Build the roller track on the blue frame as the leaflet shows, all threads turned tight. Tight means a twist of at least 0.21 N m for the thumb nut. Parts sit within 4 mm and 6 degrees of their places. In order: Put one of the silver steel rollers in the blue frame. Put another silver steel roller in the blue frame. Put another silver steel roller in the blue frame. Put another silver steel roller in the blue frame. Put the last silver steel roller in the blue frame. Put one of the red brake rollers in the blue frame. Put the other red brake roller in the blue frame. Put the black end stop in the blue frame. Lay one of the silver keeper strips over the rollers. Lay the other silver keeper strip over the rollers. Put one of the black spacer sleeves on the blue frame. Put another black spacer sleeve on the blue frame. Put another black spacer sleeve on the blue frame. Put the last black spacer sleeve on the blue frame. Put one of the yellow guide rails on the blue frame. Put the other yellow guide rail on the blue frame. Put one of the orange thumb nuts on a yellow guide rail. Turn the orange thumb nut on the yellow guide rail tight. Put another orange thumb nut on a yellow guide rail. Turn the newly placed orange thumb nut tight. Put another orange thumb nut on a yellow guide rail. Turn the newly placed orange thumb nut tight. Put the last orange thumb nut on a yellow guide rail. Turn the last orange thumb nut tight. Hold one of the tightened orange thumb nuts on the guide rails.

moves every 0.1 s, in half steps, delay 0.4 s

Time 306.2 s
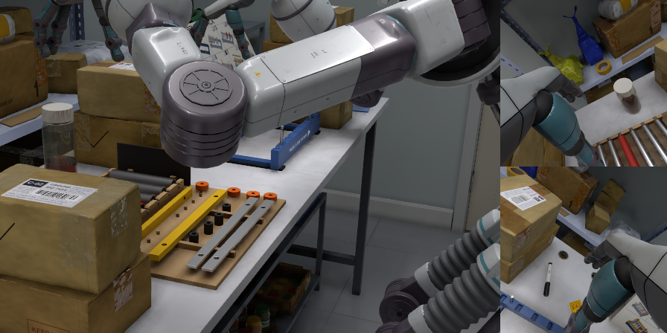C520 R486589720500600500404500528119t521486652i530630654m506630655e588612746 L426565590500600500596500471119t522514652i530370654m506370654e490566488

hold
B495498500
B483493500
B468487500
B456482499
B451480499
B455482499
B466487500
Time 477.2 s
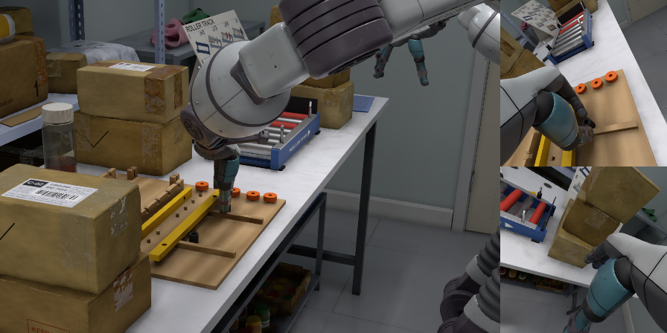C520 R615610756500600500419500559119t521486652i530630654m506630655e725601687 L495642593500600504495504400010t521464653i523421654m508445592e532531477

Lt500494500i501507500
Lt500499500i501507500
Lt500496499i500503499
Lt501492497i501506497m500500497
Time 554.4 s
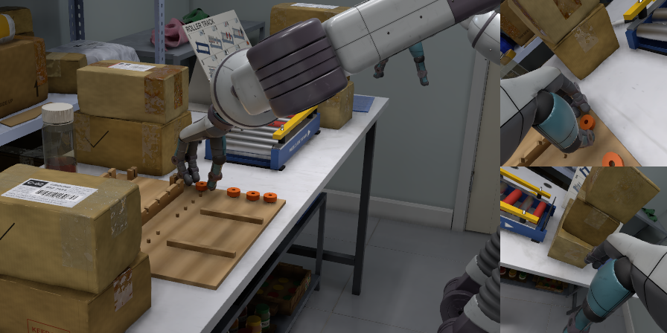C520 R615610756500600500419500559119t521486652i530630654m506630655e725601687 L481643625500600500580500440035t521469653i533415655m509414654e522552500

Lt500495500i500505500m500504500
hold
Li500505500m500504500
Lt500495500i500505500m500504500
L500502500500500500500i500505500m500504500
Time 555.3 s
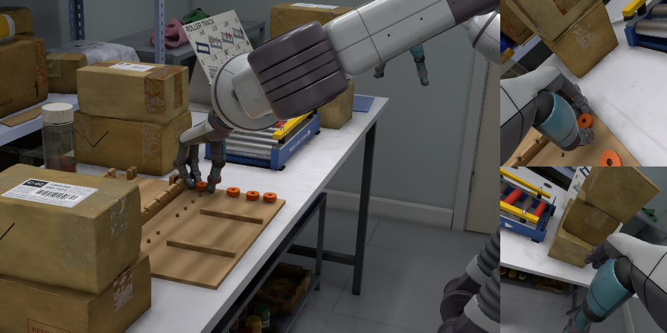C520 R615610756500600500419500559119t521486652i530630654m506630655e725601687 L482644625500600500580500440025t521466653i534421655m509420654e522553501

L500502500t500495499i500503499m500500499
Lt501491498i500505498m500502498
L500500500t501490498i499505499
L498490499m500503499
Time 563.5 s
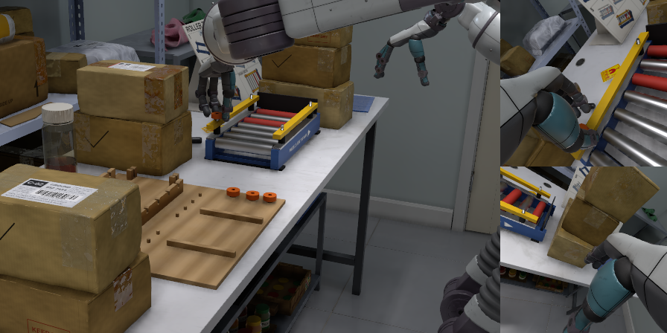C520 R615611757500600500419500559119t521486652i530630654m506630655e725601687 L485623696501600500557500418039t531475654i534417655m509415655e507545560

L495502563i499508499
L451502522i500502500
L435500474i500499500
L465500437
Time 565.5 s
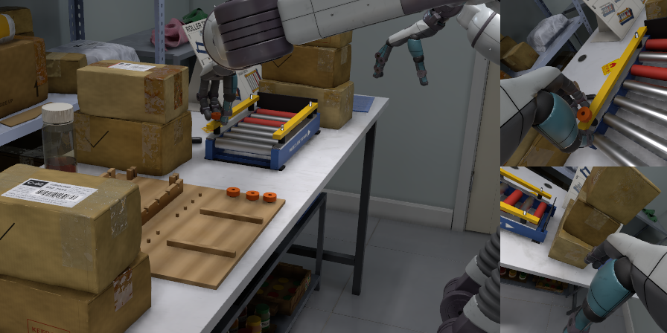C520 R615610756500600500419500559119t521486652i530630654m506630655e724601687 L490623692500600501558501419037t520468653i534413655m508410656e508548557

L505500433i500499500e500498435
L551504479t495494499e501508471
L564502528t499499500
L539504560i499509499
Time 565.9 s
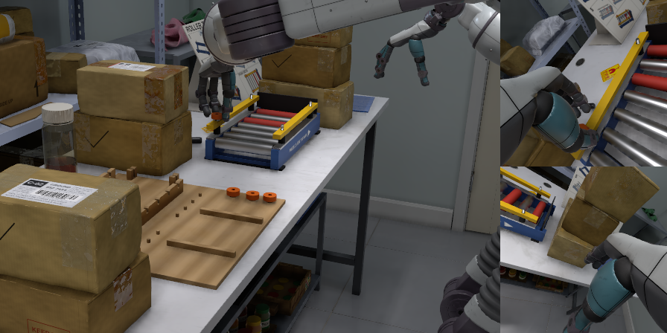C520 R616611757500600500420500559119t521486652i530630654m506630655e725601687 L485623696501600500557499418039t530475654i534417654m509415655e507546560

L494502560i499507499
L450502519i500501500
L434500475e496484487
L458500454
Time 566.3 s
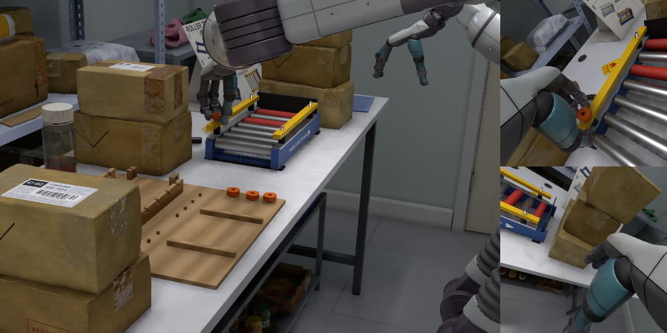C520 R615610756500600500419500559119t521486652i530630654m506630655e724601687 L490623692500600501558501418036t521468653i534413655m508410656e508547557

L490500459t491492499i500499500
L510502480t494491498
Lt499497500
Lt501500500
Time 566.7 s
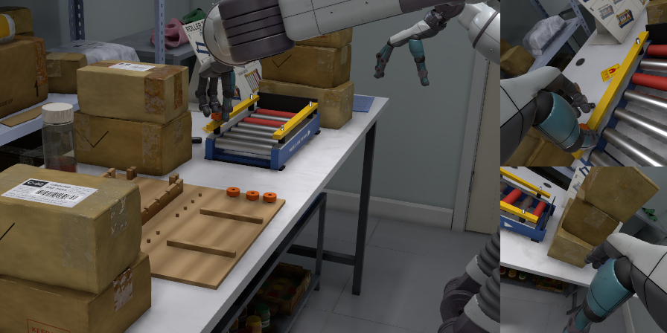C520 R615610757500600500419500559119t521486652i530630654m506630655e725600687 L484623695501600500557499418041t528477654i534416655m509415655e507545558

L502500501
Lt501501500
hold
hold
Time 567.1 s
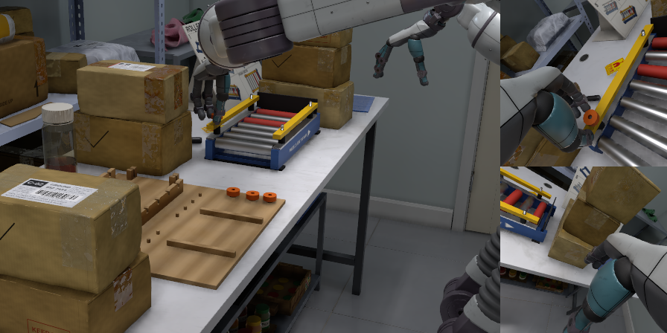C520 R615610756500600500419500559119t521486652i530630654m506630655e725600687 L484623691500600500557500418032t520467653i534415655m509415655e507546555

L501502498
hold
hold
hold
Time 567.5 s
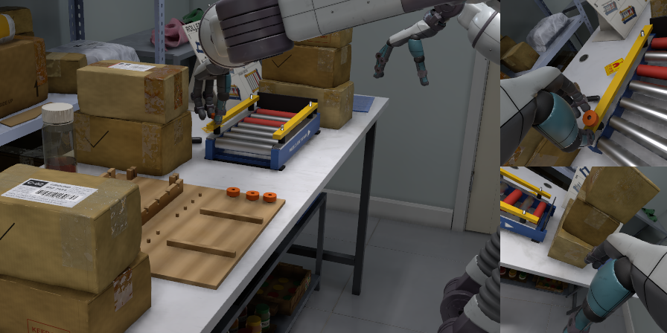C520 R615610756500600500419500559119t521486652i530630654m506630655e725600687 L484623691500600500557500418033t521468653i534415655m509415655e507546555

L505500485
L516500477
L539500498
L558502532e502508528
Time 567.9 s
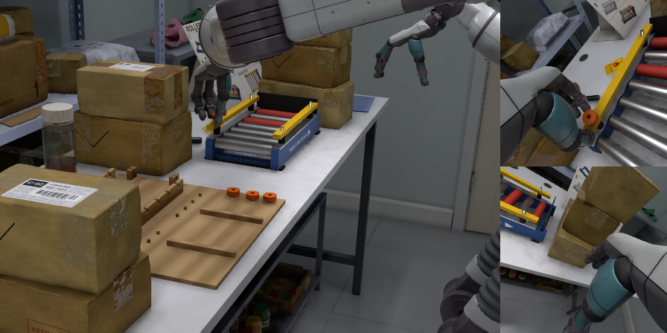C520 R615610756500600500419500559119t521486652i530630654m506630655e725600687 L484623690500600500557500418033t521469653i534415655m509415655e507546555

L535502558i499510499
L493502562i499508499
L451500522i500502500m501505499
L435500474m500501500
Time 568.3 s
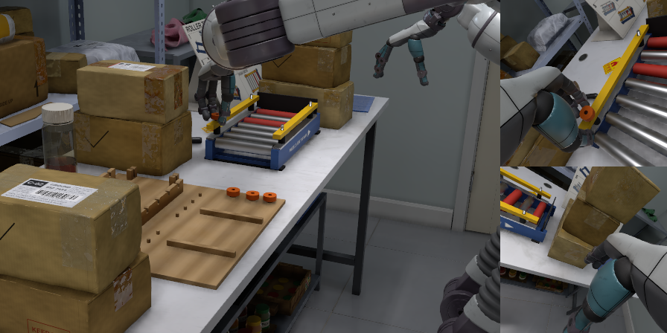C520 R615610756500600500419500559119t521486652i530630654m506630655e725600687 L488623689500600501558501418038t521469653i534408656m509414655e507546552

L465500440i501498500e496490446
L504502435t491493499i500498500m500499500e498494438
L551502479t495494499e500504473
L565504526t499498500e504512518
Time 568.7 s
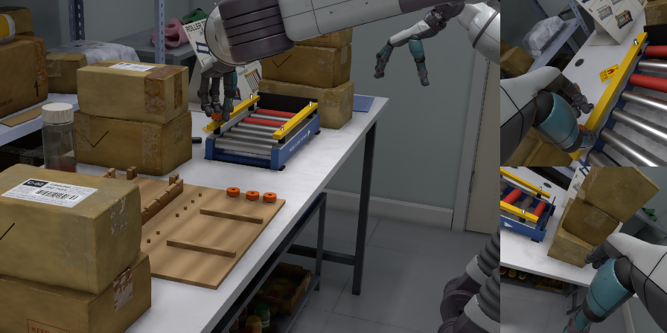C520 R615611757500600500419500559119t521486652i530630654m506630655e725601687 L486623697501600500557500418036t528473654i533418654m509416655e508547562

L539504560i500509499e504510554
L493502562t501501500i500507499e502500562
L449502521i500502500m500504499e497492528
L433500473i500498500m500501500e496488482
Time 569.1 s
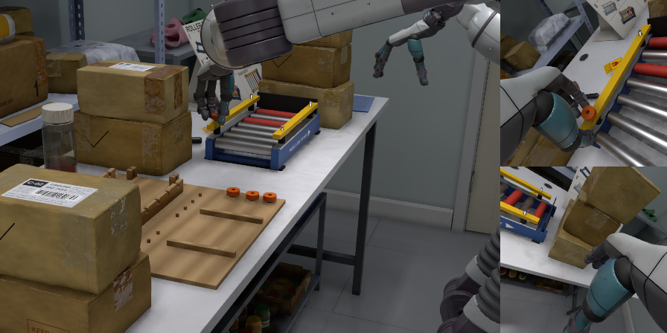C520 R614610756500600500419500559119t521486652i530630654m506630655e724600687 L488623689500600501558501418038t521469653i534408656m509414655e507546552

L465500437e497492445
L505500433t491492499e500500435
L551502479t495493499e501508471
L566502529t499498500e503514520
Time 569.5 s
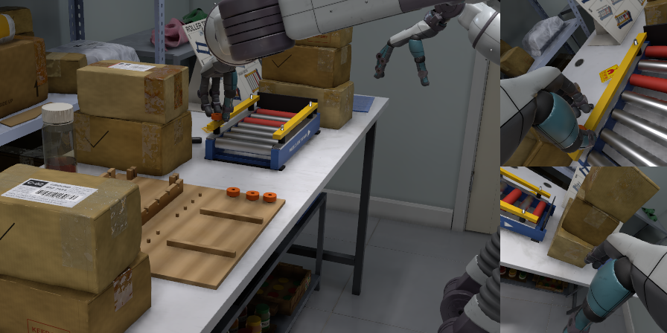C520 R615611757500600500419500559119t521486652i530630654m506630655e725601687 L486623697501600500557500418037t528473654i534417655m509415654e508546562

L541504561i500509499e503510555
L495502563t501501500i499508499e502500562
L449502521i500502500m500504499e499492529
L433500473i500499501e496488482
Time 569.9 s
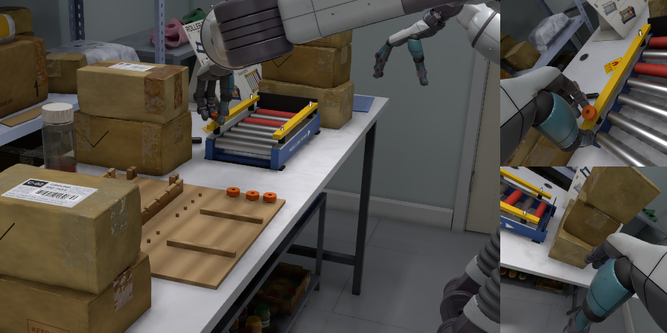C520 R615610756500600500419500559119t521486652i530630654m506630655e724601687 L489623690500600501558501418037t521468653i534410655m509411655e507547554

L465500437e497492445
L505502433t491493499i500499500m500499500e500500435
L551500479t494494499e503508472
L565502526t499498500e503514520
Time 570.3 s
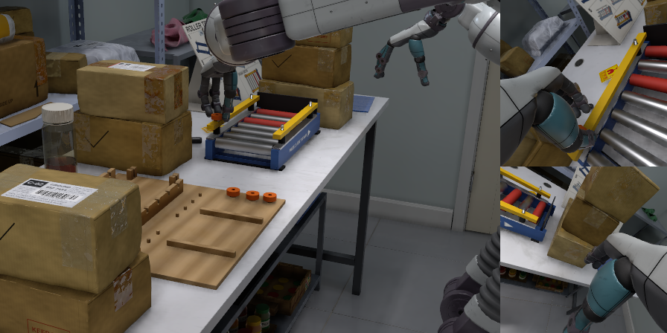C520 R615611757500600500419500559119t521486652i530630654m506630655e725601687 L485623696501600500557500418039t531475654i534417654m509415655e507546560

L539502560i500509499e503508555
L495502563t501501500i499508499m500505499e502500562
L449500521i500501500m500505499e499492529
L434502475m500501500e496488487
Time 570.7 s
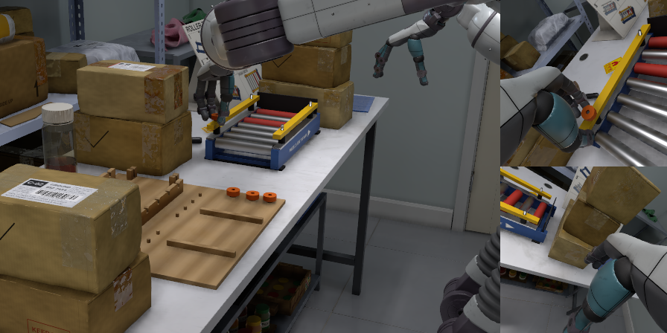C520 R614610756500600500419500559119t521486652i530630654m506630655e724600687 L488623689500600501558501418038t521468653i534407656m509414655e507546552

L458500454i500498500
L488502458t491493499
L508502479t493491499
Lt498497500
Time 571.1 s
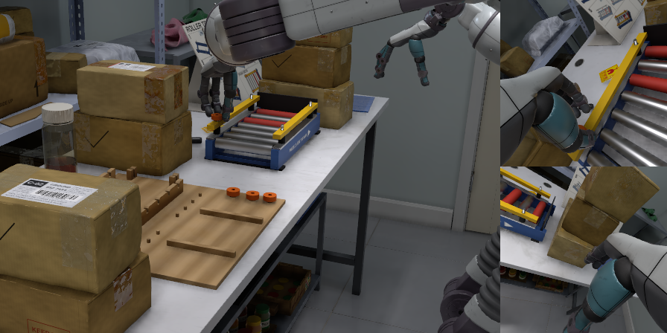C520 R615611757500600500419500559119t521486652i530630654m506630655e725600687 L486623698501600500557500418036t528473654i533417655m509416654e508547562

Lt499499500
L502500501t501501500
hold
Lt501501500
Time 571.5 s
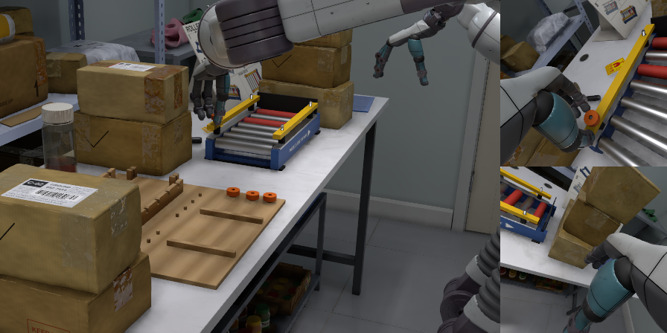C520 R615610756500600500419500559119t521486652i530630654m506630655e724600687 L484623690500600501557500418033t520468653i533415655m509415655e507546555

L503500490
L509500478
L528500485
L553502516
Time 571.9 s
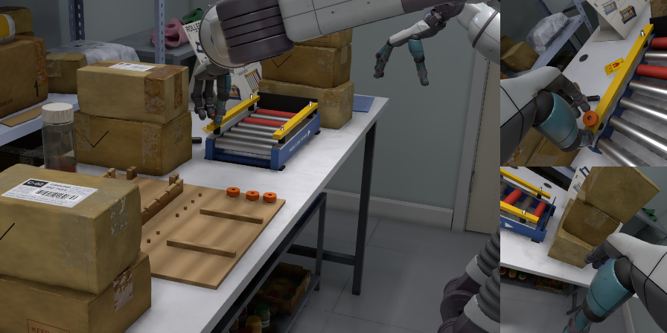C520 R615610756500600500419500559119t521486652i530630654m506630655e725600687 L484623691500600500557500418033t521468653i533415655m509415655e507546555

L551502546i500508499e502508544
L513502563i500510499e501500564
L472502546i500504499m501506498e498492548
L437500500i500499500m500503499
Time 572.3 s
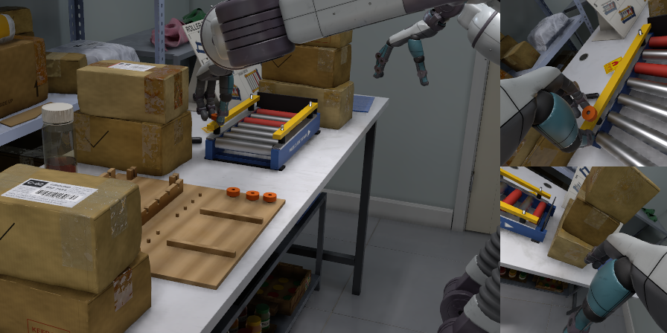C520 R615610756500600500419500559119t521486652i530630654m506630655e725600687 L487623688500600501558501418037t521469653i534407656m509415655e507546552

L447500462500494500500i500498500m500501500
L475502452499480502500t493494499
L505502469502470501500t490490498
L523502498502468501500
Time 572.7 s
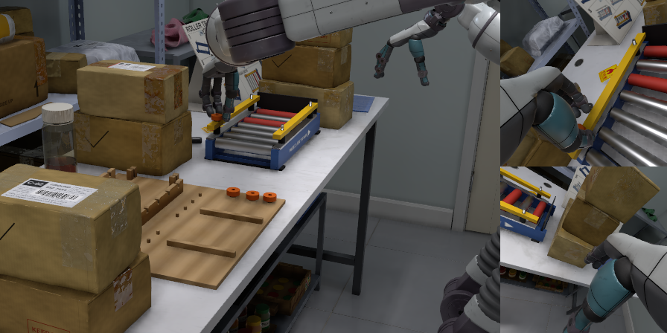C520 R616611757500600500420500559119t521486652i530630654m506630655e725601687 L487623698501600500557500418037t527474654i534417654m509415654e508546561

L522500514499466502500t500499500e507514526
L513498513497466501500
L504500504497466501500t501501501
L501504498500466500500
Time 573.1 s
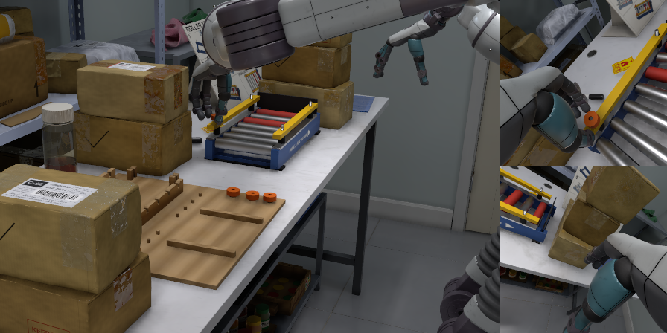C520 R615610756500600500419500559119t521486652i530630654m506630655e725601687 L485623691501600501571500429032t520468653i534416654m509416655e508549556

L500500500500466500500
L500500500499466502500
L501500503499474502500e503504524
hold
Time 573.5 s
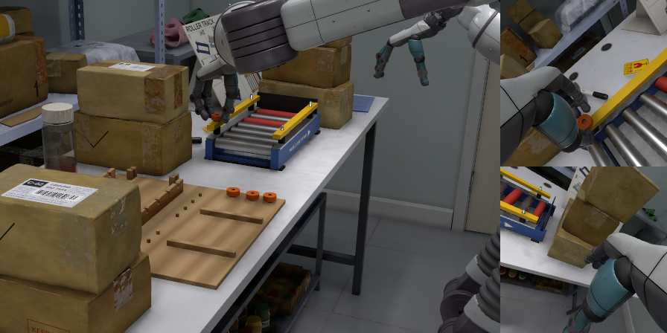C520 R615610756500600500419500559119t521486652i530630654m506630655e725600687 L487623693501600501586500448033t521468653i534416654m509416655e510552562

L498498499
hold
hold
L501500498t500495500i500502501m500504500
